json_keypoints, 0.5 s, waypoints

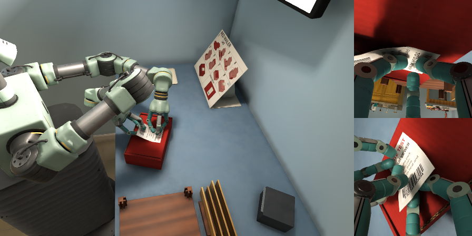R 421 -110 105, 56 -52 -64, -47 44 -76, 11, tips 0 -16 147, 9 7 145, -12 7 146. L 481 -151 96, -37 -40 -84, 92 -5 -38, 14, tips 0 12 144, 14 -8 146, -15 -8 147. Base. Camera 182 -699 870, 40 54 -74, 84 -55 5
{"right": {"points": [353.2, -48.5, 182.4, 428.2, -117.5, 117.0, 413.4, -103.5, 92.9], "thumb": [0.0, -15.8, 146.6], "index": [9.0, 6.9, 144.5], "middle": [-12.0, 7.2, 145.9]}, "left": {"points": [525.2, -102.5, 197.1, 497.0, -151.4, 89.8, 465.3, -149.7, 102.8], "thumb": [0.0, 12.5, 144.2], "index": [14.0, -8.3, 146.4], "middle": [-14.7, -8.0, 146.8]}, "base": [0.0, 0.0, 0.000]}

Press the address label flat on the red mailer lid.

{"right": {"points": [339.0, -36.7, 186.5, 420.1, -111.7, 131.4, 392.7, -85.9, 86.8], "thumb": [0.0, -23.9, 146.6], "index": [30.7, 15.8, 147.1], "middle": [-20.2, 11.7, 146.5]}, "left": {"points": [524.7, -102.5, 192.3, 500.5, -150.9, 82.9, 459.9, -148.7, 99.8], "thumb": [0.0, 26.3, 149.6], "index": [14.6, -8.7, 146.8], "middle": [-15.1, -8.1, 146.9]}}
